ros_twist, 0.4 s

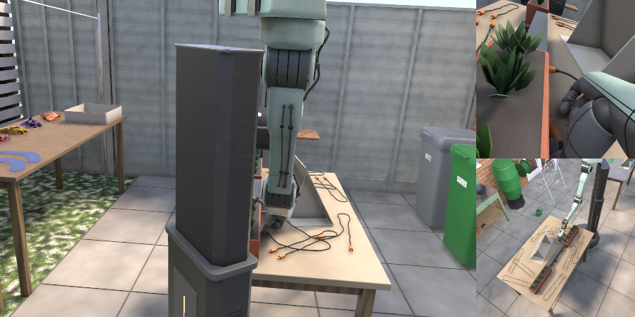R 437 486 2, -17 26 -95, 83 55 0, 27, tips 22 24 129, 22 88 130, 8 52 90, -13 48 80. Base. Camera -527 -732 803, 52 80 -30, 84 -53 5

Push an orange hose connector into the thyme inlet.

twist: {linear: {x: 0.026, y: -0.020, z: -0.008}, angular: {x: 0.01, y: -0.01, z: -0.66}}
gripper: {position: 0.028}
thumb: {thumb_x: 0.000, thumb_y: 0.000, thumb_z: 0.000}
index: {index_x: 0.000, index_y: 0.000, index_z: 0.000}
middle: {middle_x: 0.000, middle_y: 0.000, middle_z: 0.000}
ring: {ring_x: 0.000, ring_y: 0.000, ring_z: 0.000}
cmd_vel: {linear: {x: 0.000, y: 0.000}, angular: {z: 0.000}}
